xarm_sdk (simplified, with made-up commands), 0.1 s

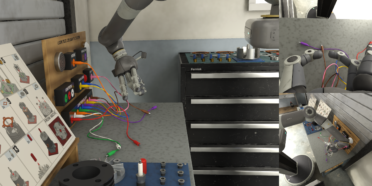R 559 -109 86, -51 20 -83, 5 98 20, 16, tips 0 -20 157, 30 124 157, 0 18 160, -30 122 159. Base. Camera 275 1131 411, 22 -94 -24, -97 -22 -3
arm.set_servo_cartesian([559.4, -109.1, 85.5, 166.2, -30.7, -176.1])
arm.set_gripper_position(87)
arm.move_thumb(0.0, -20.4, 157.3)
arm.move_index(30.3, 124.5, 157.1)
arm.move_middle(0.0, 18.4, 159.8)
arm.move_ring(-30.3, 122.2, 159.3)
base.move(0.0, 0.0, 0.0)

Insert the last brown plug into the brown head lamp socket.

arm.set_servo_cartesian([556.5, -104.5, 71.7, 170.9, -30.7, -171.4])
arm.set_gripper_position(88)
arm.move_thumb(0.0, -20.6, 157.4)
arm.move_index(30.3, 124.4, 157.1)
arm.move_middle(0.0, 18.5, 159.7)
arm.move_ring(-30.3, 125.7, 155.8)
base.move(0.2, 0.0, 0.0)
